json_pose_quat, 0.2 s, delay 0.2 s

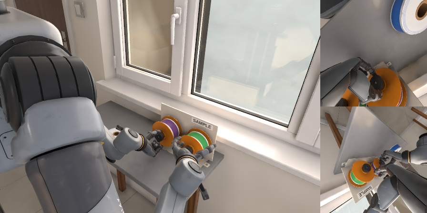R 516 -138 170, 99 16 1, -14 86 -49, 96, tips 17 -20 118, 30 112 119, 6 114 120, -19 113 117. L 523 74 78, 99 16 -1, 0 6 100, 23, tips 19 -18 124, 26 -69 125, 6 -45 63, -14 -42 56. Camera -1 -519 684, 58 65 -49, 75 -66 2
{"right": {"position": [0.516, -0.138, 0.170], "rotation": [0.699, -0.232, 0.665, -0.123], "gripper": 0.096, "thumb": [0.017, -0.020, 0.118], "index": [0.030, 0.112, 0.119], "middle": [0.006, 0.114, 0.120], "ring": [-0.019, 0.113, 0.117]}, "left": {"position": [0.523, 0.074, 0.078], "rotation": [0.471, 0.443, 0.555, 0.523], "gripper": 0.023, "thumb": [0.019, -0.018, 0.124], "index": [0.026, -0.069, 0.125], "middle": [0.006, -0.045, 0.063], "ring": [-0.014, -0.042, 0.056]}}

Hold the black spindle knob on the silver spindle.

{"right": {"position": [0.516, -0.137, 0.170], "rotation": [0.699, -0.233, 0.665, -0.122], "ring": [-0.018, 0.113, 0.118]}, "left": {"position": [0.521, 0.074, 0.078], "rotation": [0.470, 0.445, 0.554, 0.524], "gripper": 0.022, "thumb": [0.018, -0.017, 0.124], "index": [0.026, -0.071, 0.125], "middle": [0.006, -0.045, 0.064], "ring": [-0.013, -0.042, 0.056]}}
